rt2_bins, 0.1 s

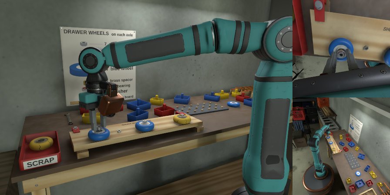R 436 415 84, 0 0 -100, 18 -98 0, 27. Base. Camera -185 670 345, 78 -58 -24, -59 -80 1

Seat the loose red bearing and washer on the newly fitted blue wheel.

0 128 128 130 128 128 128 172 128 128 128
